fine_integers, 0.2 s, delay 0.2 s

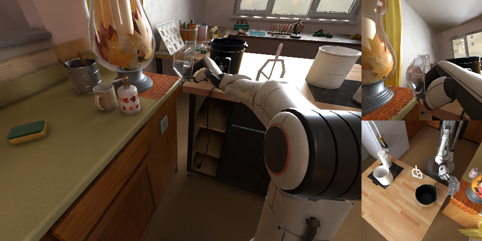R 785 119 994, 48 70 -53, 84 -19 51, 0, tips 20 54 176, 33 74 178, 8 73 177, -14 60 79, -31 60 72. Base. Head 0 38. Camera 28 156 1314, 79 0 -62, 0 -100 0
78480,11906,99369,-18125,-18951,-14364,0,2044,5370,17578,3252,7351,17760,752,7319,17729,-1417,6050,7946,-3127,5980,7248,0,0,0,-18,6618

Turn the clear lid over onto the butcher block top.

78247,13213,99296,-16172,-16014,-16299,0,2474,9088,15887,2888,5627,16963,707,5439,16641,-1434,6084,7901,-3071,5976,7251,3,-5,-6,-25,6620
